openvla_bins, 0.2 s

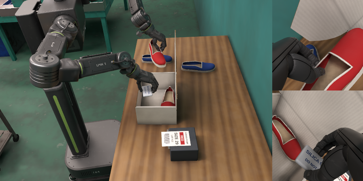R 51 -7 1101, 11 76 64, 99 -17 4, 36, tips 13 12 104, 18 61 105, 4 61 105, -11 60 102, -23 59 92. L 128 -221 1350, 10 76 65, -98 -5 21, 0, tips 13 -36 103, 13 -50 104, 3 -45 105, -10 -41 101, -24 -45 91. Base. Camera 895, -10 -76 -64

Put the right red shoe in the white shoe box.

128 128 128 128 128 128 68 128 128 128 128 128 128 128 128 128 128 128 128 128 128 128 122 145 106 130 146 141 0 128 128 128 127 130 126 128 128 127 128 128 128 128 128 128 128 128 128
